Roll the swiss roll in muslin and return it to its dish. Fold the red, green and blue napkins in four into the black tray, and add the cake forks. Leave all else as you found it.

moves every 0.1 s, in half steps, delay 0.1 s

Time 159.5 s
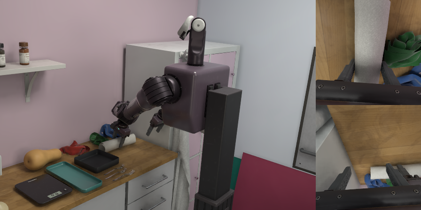C516 R499686726464588530435499424080e588659654 L447706727477595520429470564056e469627634

L506472491
L507470493
L508470490
L508472487
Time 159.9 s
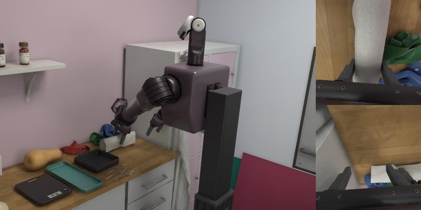C516 R499686726464588530435499424080e588659654 L449700726477595520429469564055e467629632

L510470483500498497500
L513466481499496496500
L517466479498496497500
L517466479498496497500
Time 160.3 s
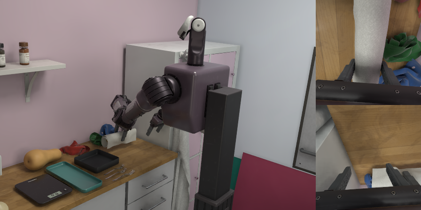C516 R499686726464588530435499424080e588659654 L451694723478596519427471562055e467631629

L516468477498496497500
L516470477498496497500
L515474480498498497500
L513476484498498497500
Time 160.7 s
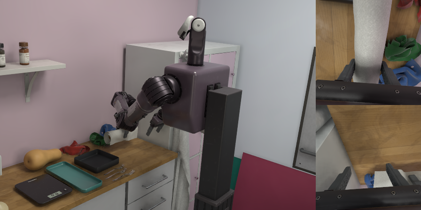C516 R499686726464588530435499424080e588659654 L454687719480597517425474561055e469634628

L508482487
L505490489499498498500
L503492493
hold
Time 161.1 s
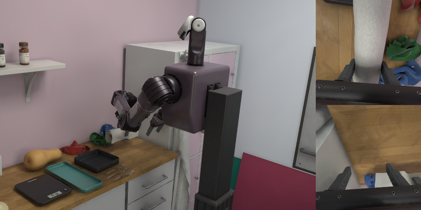C516 R499686726464588530435499424080e588659654 L456685717482597516424476560055e472636628

hold
hold
L500498497500500500497
hold
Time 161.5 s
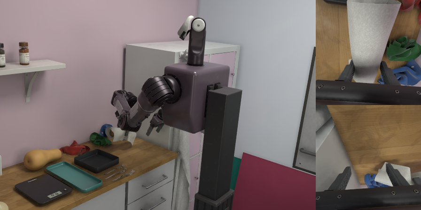C516 R499686726464588530435499424080e588659654 L456684717481597516424476560054e473636628

hold
hold
hold
hold
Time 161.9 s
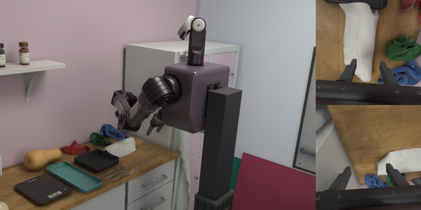C516 R499686726464588530435499424080e588659654 L456684717482597515424476560052e473635629

hold
hold
L497504492499500498509
L493510490497500495518
L488516486494500492500
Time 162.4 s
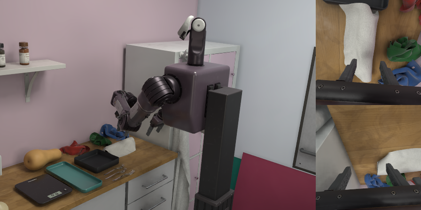C516 R500686726464588530435499424080e588659654 L455685716483597515423477560052e473635629

L486520483492500489521
L486524483492500489500
L488524486490500490500
L489524488491500491500
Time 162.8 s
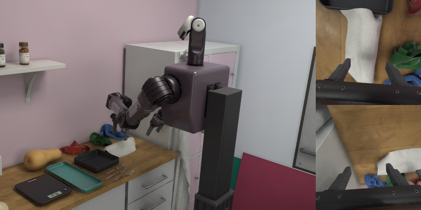C516 R499686726464588530435499424080e588659654 L452691714491599509422487561080e471633630

L495522489494500492500
L496522491495500493500
L497522492495500493500
L498522494
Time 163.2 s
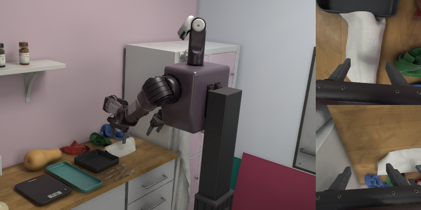C516 R499686726464588530435499424080e588659654 L451697712497600503421496562080e469629632

L500520497499500498500
L499522496499500498500
L500520497499500498500
L501522494
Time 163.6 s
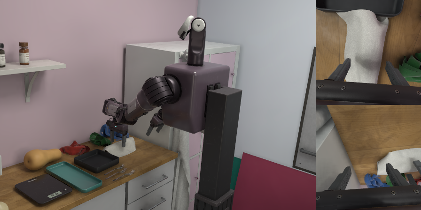C516 R499686726464588530435499424080e588659654 L450701712499600502421498562080e469629632

L502520496499500498500
L499520496
L500518497
L502518496
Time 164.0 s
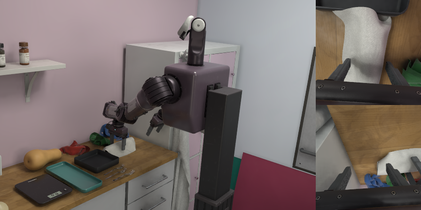C516 R499686726464588530435499424080e588659654 L450707712500600500421499562080e469627633

L502514496
L500512497500500500500
L500510497
L502506496
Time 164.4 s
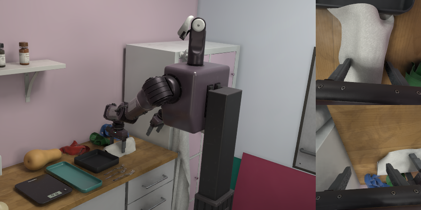C516 R499686726464588530435499424080e588659654 L450710712500600500421500562080e469627634

hold
hold
hold
L499498496500500500497
hold
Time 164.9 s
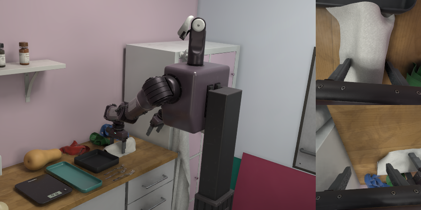C516 R499686726464588530435499424080e588659654 L450711712500600500421500562080e469627634

L502498496
hold
L502498496500500500497
hold
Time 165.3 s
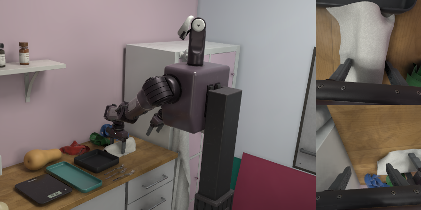C516 R499686726464588530435499424080e588659654 L450711712500600500421500562074e470627634

L500496497500500500497
L501498494
L501498494502500499497
hold
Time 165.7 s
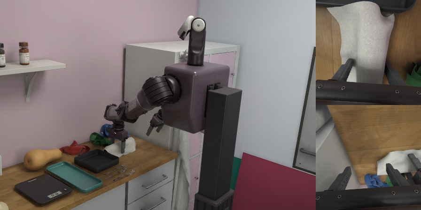C516 R499686726464588530435499424080e588659654 L450711712500600500421500562068e470626634

L501498494500500500497
L502498496
L500496497500500500497
hold
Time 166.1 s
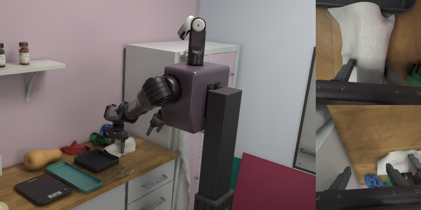C516 R499686726464588530435499424080e588659654 L450711712500600500421500562062e470627634

hold
hold
L502498496500500500497
hold
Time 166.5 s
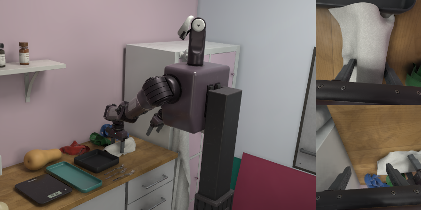C516 R499686726464588530435499424080e588659654 L450711712500600500421500562059e470626634

L501498494500500500497
hold
hold
hold
L502496496500500500497
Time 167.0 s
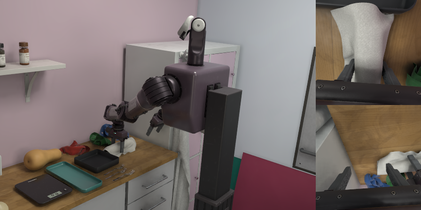C516 R499686726464588530435499424080e588659654 L450711712500600500421500562056e470626635

hold
hold
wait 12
L501496494
hold
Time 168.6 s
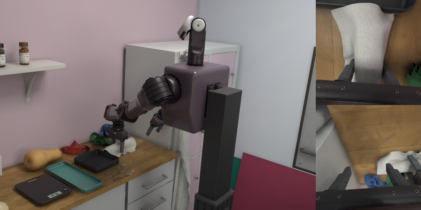C516 R499686726464588530435499424080e588659654 L450711712500600500421500562055e470626635

hold
hold
L502492496
L502488496
L503484498
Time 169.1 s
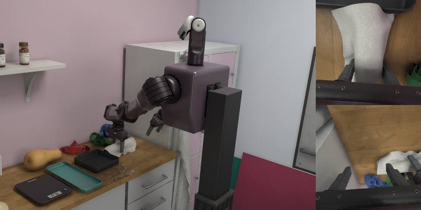C516 R499686726464588530435499424080e588659654 L450711712500600500421500562055e470626634

L503482498
L503482500
L502486499
L503490498
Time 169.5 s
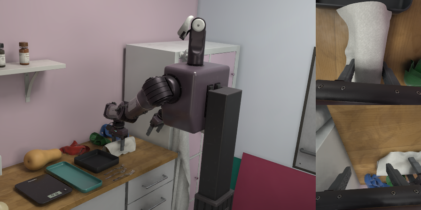C516 R499686726464588530435499424080e588659654 L451708713500600500421500562055e469626635

L502494496
hold
hold
hold
Le492478510
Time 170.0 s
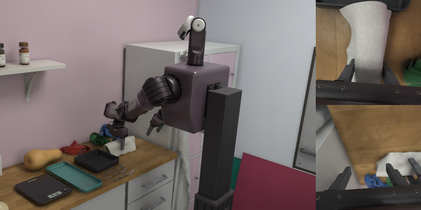C516 R499686726464588530435499424080e588659654 L451707713500600500421500562055e469626635

Le492462520
Le497458524
L502496496e503458525
L502492496503500500500e504468519
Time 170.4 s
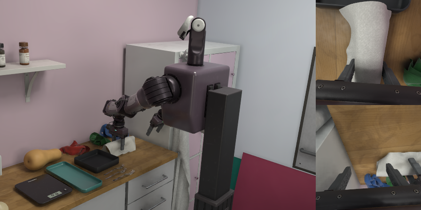C516 R499686726464588530435499424080e588659654 L451707713500600500421500562055e469620638

L502486496504500502500e496488505
L505480497503500505500
L509474496505500507500
L511470495506500505500
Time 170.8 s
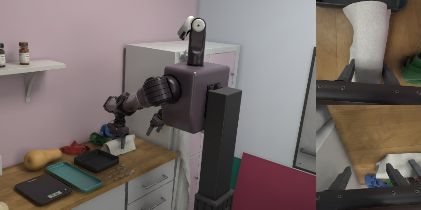C516 R499686726464588530435499424080e588660654 L452704714497600502421497562055e467618639

L511468495507500507500
L509466491507500507500
L506466488506498505500
L503466483505496504500
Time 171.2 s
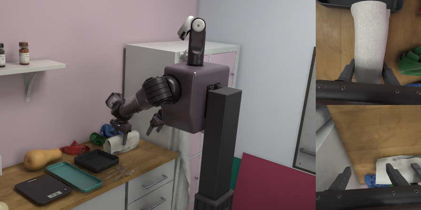C516 R499686726464588530435499424080e588660654 L453698713492599507422489561055e463624633

L501466477505494504500
L499466481505492504500e477494484
L499474484504494502500e455454495
L497488478500494500500e451444496
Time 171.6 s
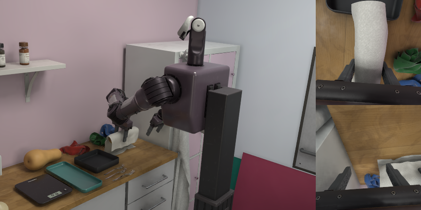C516 R499686726464588530435499424080e588659654 L454690709488599511419484557055e456623628

L493494473499492498500e467468491
L493494473500490500500e473482482
L491494467502488499500e471484479
L487496458500484497500e466482473
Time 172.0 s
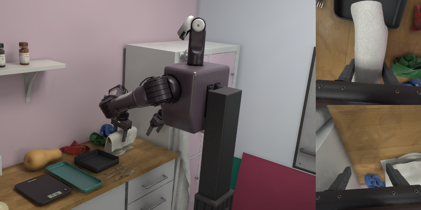C516 R499686726464588530435499424080e588659654 L452690704488599510416484551055e451618625

L481496452500482497500e466486465
L478498447502480496500e466492458
L475496444502478496500e463488455
L471496442502476496500e462480453
